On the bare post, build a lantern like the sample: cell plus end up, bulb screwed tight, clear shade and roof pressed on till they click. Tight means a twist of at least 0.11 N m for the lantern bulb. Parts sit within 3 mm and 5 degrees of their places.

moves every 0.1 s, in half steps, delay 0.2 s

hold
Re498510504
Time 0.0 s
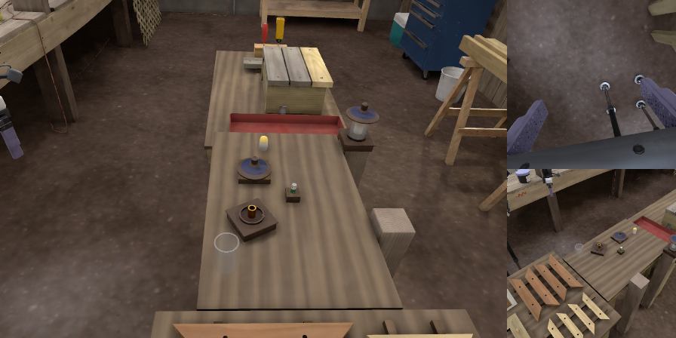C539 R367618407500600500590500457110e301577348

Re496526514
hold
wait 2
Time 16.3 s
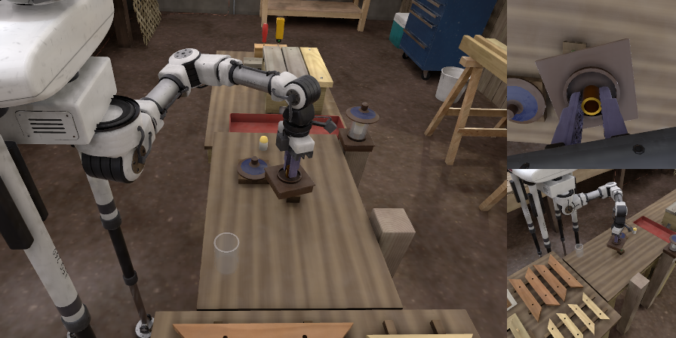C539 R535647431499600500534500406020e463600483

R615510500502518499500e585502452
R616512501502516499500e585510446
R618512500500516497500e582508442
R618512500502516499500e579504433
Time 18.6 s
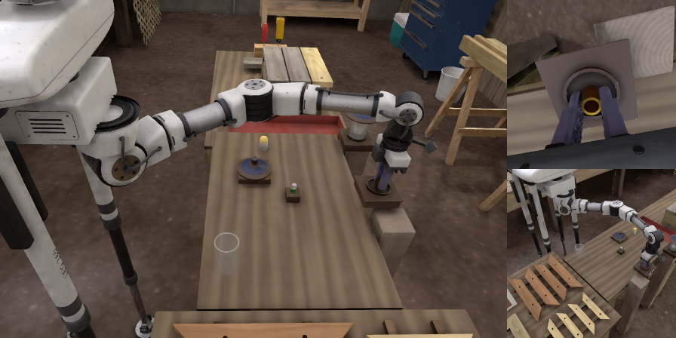C539 R596654430499600500505500400020e508604449

R523500441500502500500
R528500434
R525500440500502497500
R521502451500502497500e517494462
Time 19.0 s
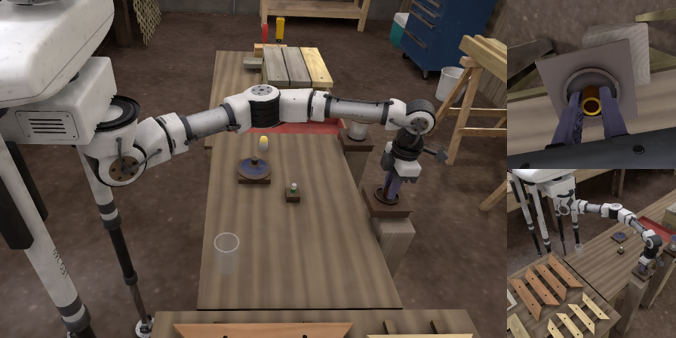C539 R600655421499600500504500400020e512605443

R513508468
R507514484
R502522493
R502524499
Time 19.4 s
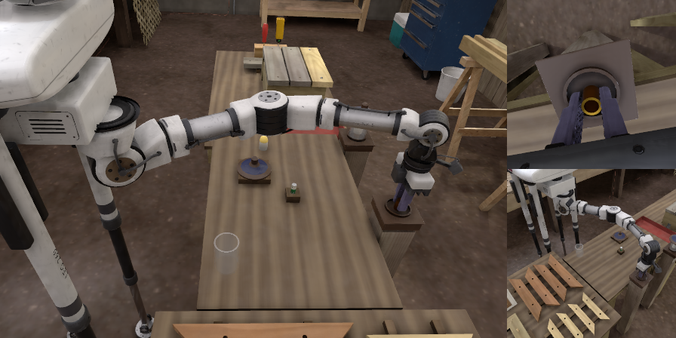C539 R604656412500600500503500400020e516604435

R500528500
R500534500
R500530500
R500522500
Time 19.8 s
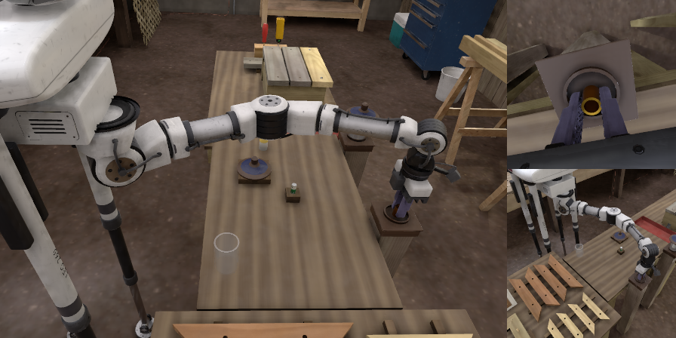C539 R604661412500600500503500400020e517607434

hold
hold
R500512500500500500510
hold
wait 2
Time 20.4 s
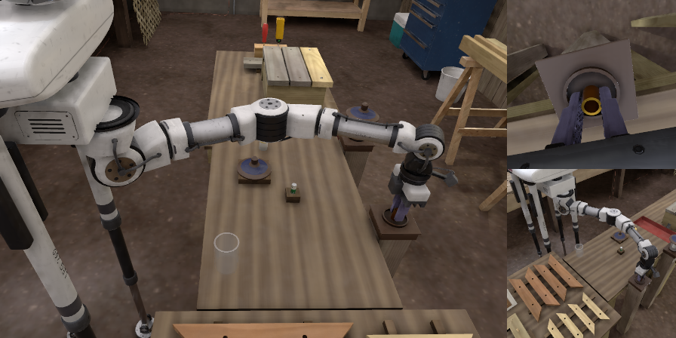C539 R604664412500600500503500400020e517609434

hold
hold
R498496501
R500486500
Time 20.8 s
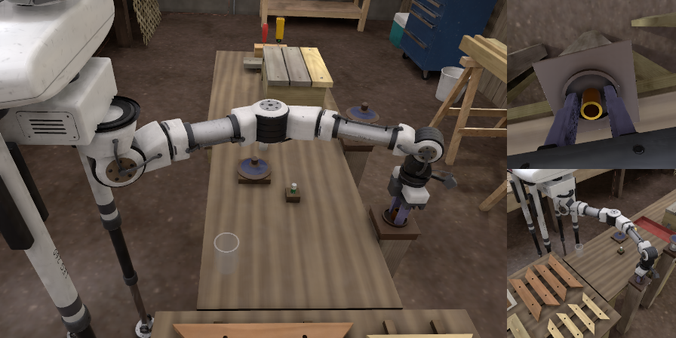C539 R604665412500600500503500400031e517610435

R498474501500500500510
R490458503500498500500
R475448511500494500500
R450456524500486500500e463472565
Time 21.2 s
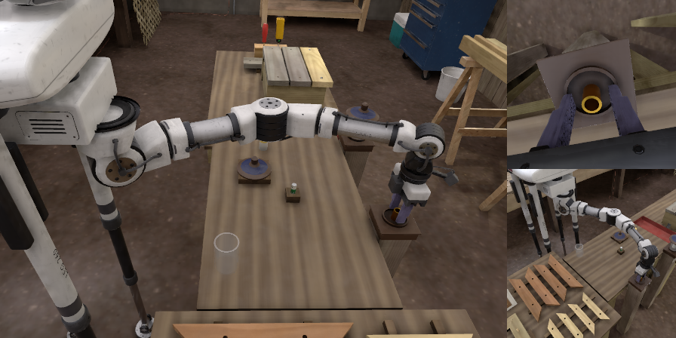C539 R604662412500600500503500400041e516609435

R425476535500480500500e448482591
R407494545498474501500e433494604
R398500544498472501500e425502600
R394506548498472501500e415500595
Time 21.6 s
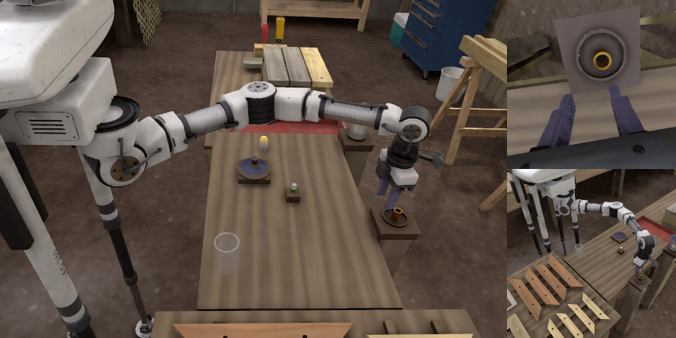C539 R592655417501600500513500401041e510604446

R394504548500472500500
R394504548498472501500
R394504545500472503500
R395506547500472503500e408504562
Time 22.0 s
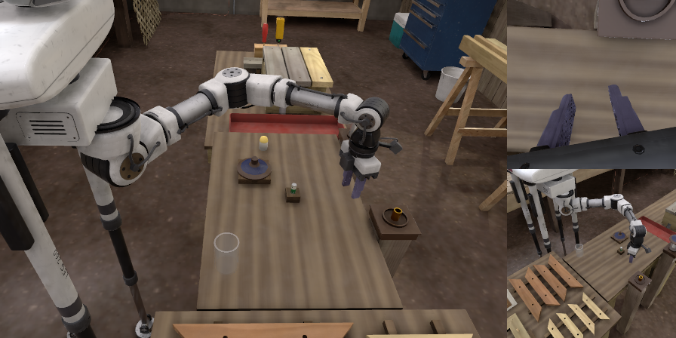C539 R571656426502600500532500405041e493604466

R397506548498472501500e402498557
R403506543498474501500e408496546
R414506538498476501500
R437504527500482503500
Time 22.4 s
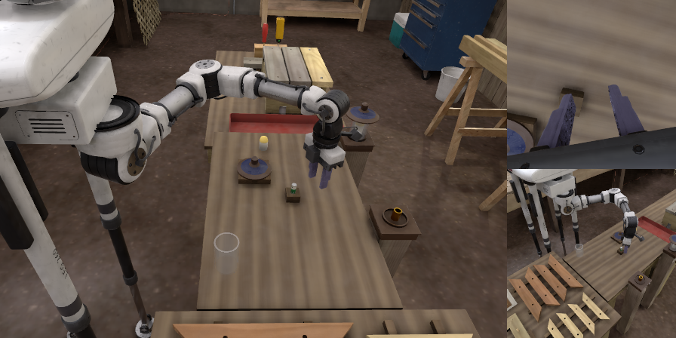C539 R550657435501600500550499413041e475605478

R459502519500490503500
R481500508501496502500
R494500502500498500500
R500500500
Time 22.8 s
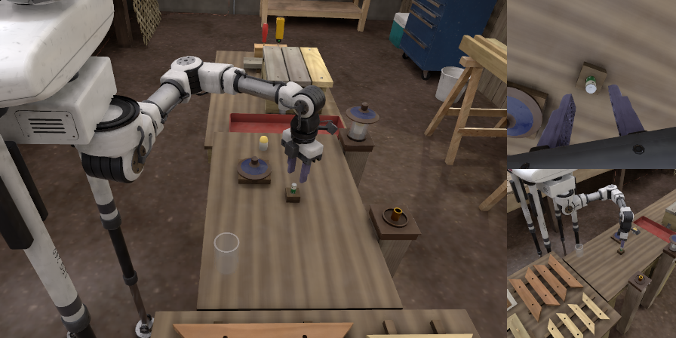C539 R539657440500600500559500419041e461605484

hold
hold
R499510498
R499522498
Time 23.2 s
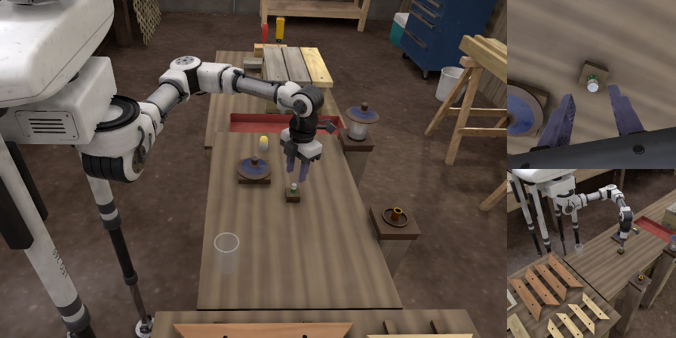C539 R538657440500600500559500419041e460605484

R500540497
R500550497
R499546498
R500532500500500500460e500508500
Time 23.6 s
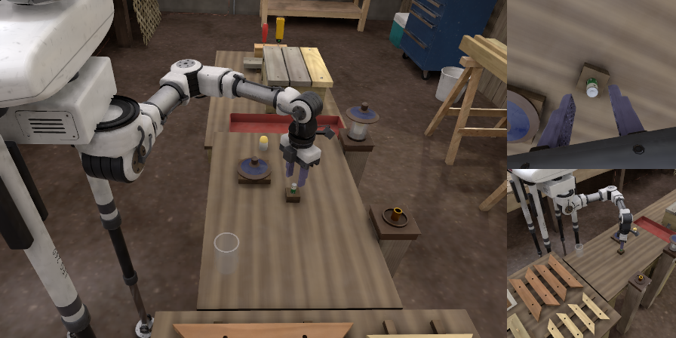C539 R538663439500600500559500419041e460608484

R501518502
hold
R500502500
hold
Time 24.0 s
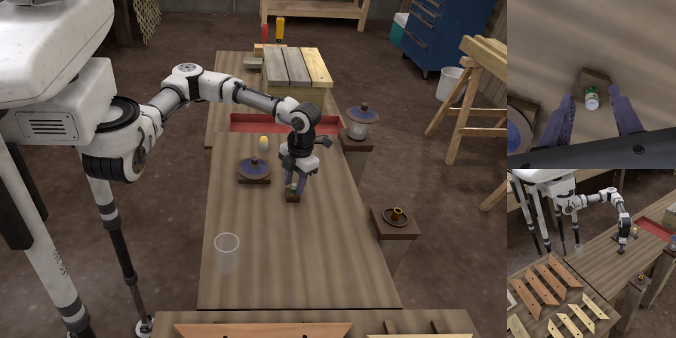C539 R538669439500600500559500419041e460611484

hold
hold
hold
hold
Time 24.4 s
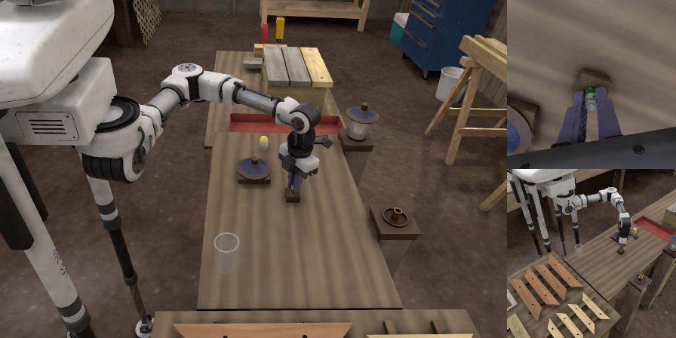C539 R538669439500600500559500419013e460611484

hold
R500488500
R502474499
R507450496500498500500
R519436492500496500500
R546440480500488500500
R571456469500482500500e571468469
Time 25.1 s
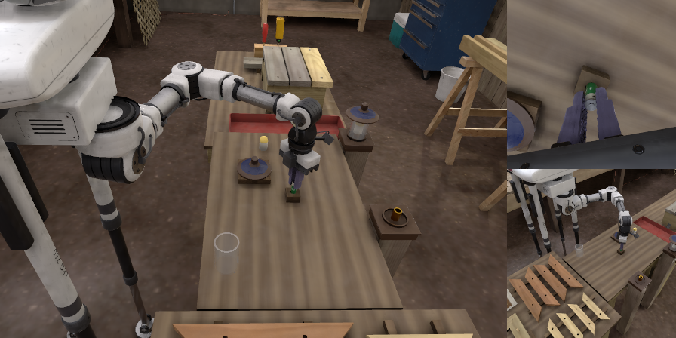C539 R539664439500600500560500420013e461609484

R591468459500476500500
R600474454500474500500
R603476452500472500500
R603478455500472500500e589482435
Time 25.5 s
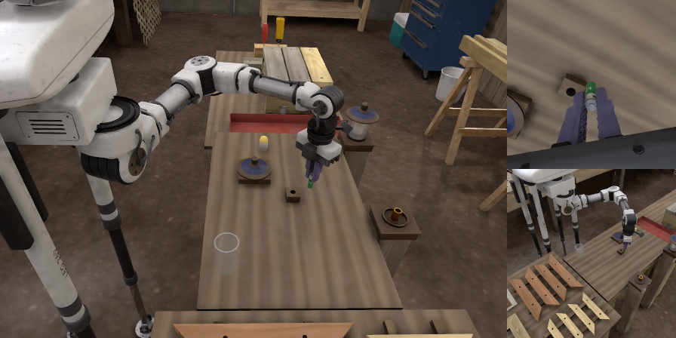C539 R551654434500600500568500427013e474603479

R603476455500472497500
R605476453500472497500
R605478453502472499500
R603480455500472500500
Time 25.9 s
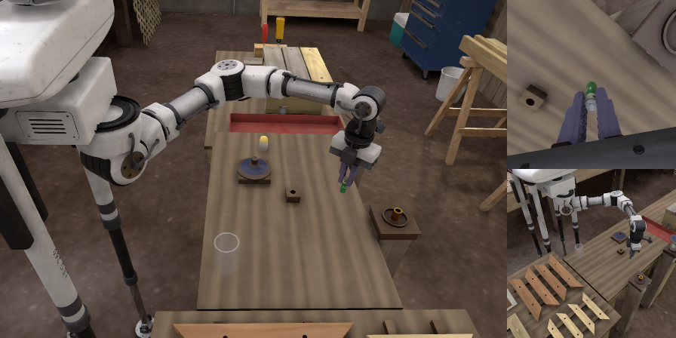C539 R572649425499600500581500441013e493600466

R599480459502474499500e570486397
R591486462502476499500
R571500469502482499500
R549520480502488499500
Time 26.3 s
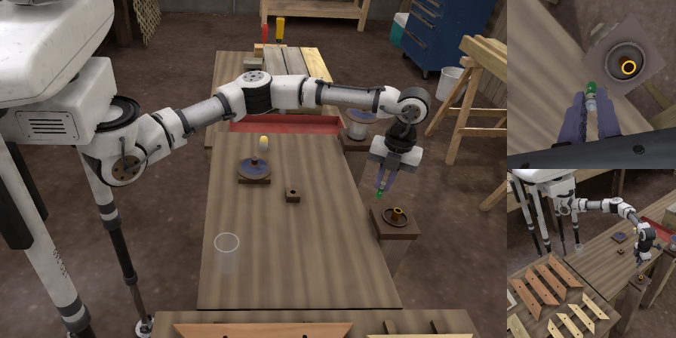C539 R593644416499600499591501458013e509598446

R525530492500494497500
R512530498
R503520500
hold
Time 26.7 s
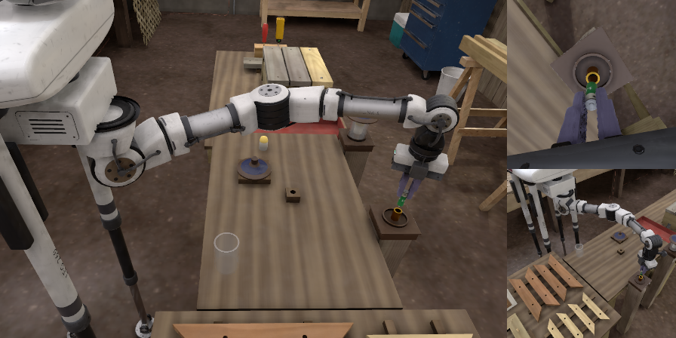C539 R603646411500600500594500466013e517599432

hold
hold
R498502501
R498504504
R500508503
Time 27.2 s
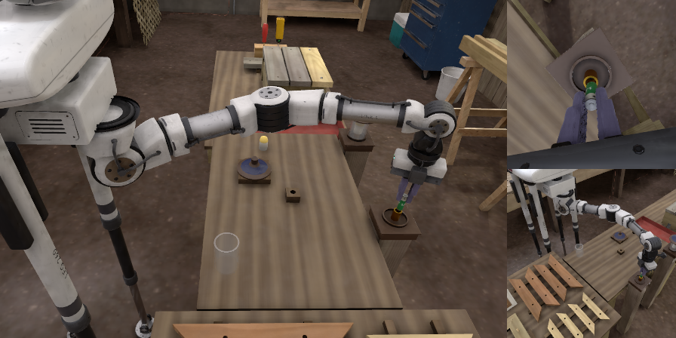C539 R604649411500600500594500466013e517601433

R500512500
R499520498
R500526500
R500530500
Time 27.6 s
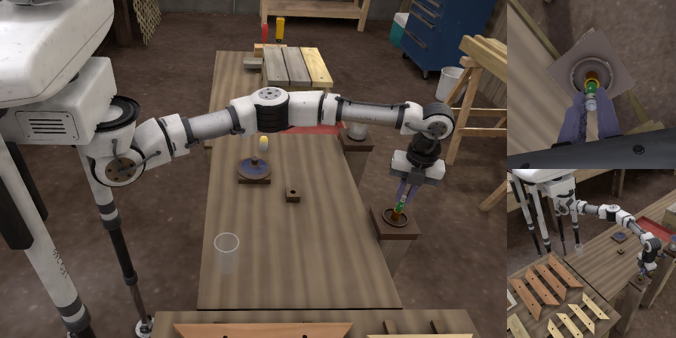C539 R604651412500600500594500466013e517602433

R500530500
R500526500
R501518502500498500500
hold
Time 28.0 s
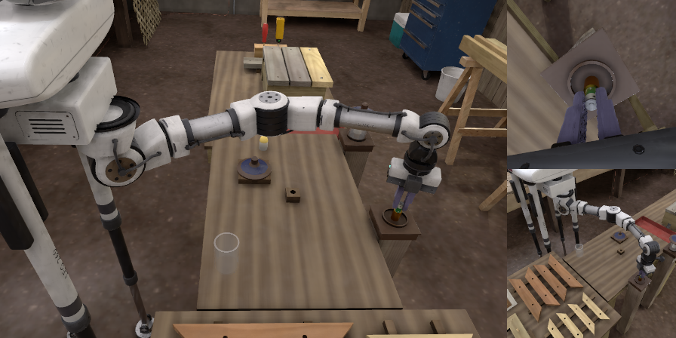C539 R604657412500600500594500466013e516605434

R500502500
Re500492500
hold
hold
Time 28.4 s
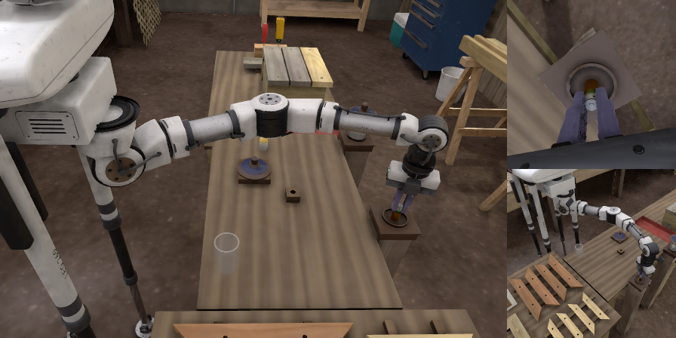C539 R604658412500600500594500467013e517606434

hold
R500500500500500500514
hold
hold
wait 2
